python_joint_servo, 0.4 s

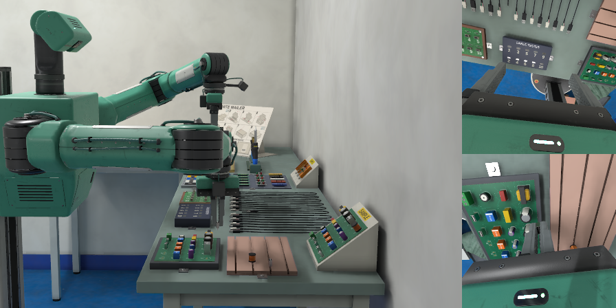R joints 93 23 -96 110 90 -85 -8, 493 -21 86, 1 -1 -100, 100 8 1, 6. L joints 113 58 -89 115 -70 104 -120, 482 282 292, 0 0 -100, 0 -100 0, 110. Torso joints 560. Camera 487 -1586 503, 3 99 -15, 100 -2 1
right.servo_j([1.615, 0.399, -1.682, 1.916, 1.566, -1.476, -0.138])
right.gripper.move(0.006)
left.servo_j([1.974, 1.015, -1.547, 2.009, -1.218, 1.806, -2.102])
left.gripper.move(0.110)
torso.move(0.560)

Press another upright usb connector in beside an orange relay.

right.servo_j([1.641, 0.505, -1.700, 2.201, 1.562, -1.472, 0.105])
right.gripper.move(0.000)
left.servo_j([1.981, 1.012, -1.543, 2.002, -1.210, 1.814, -2.104])
torso.move(0.554)
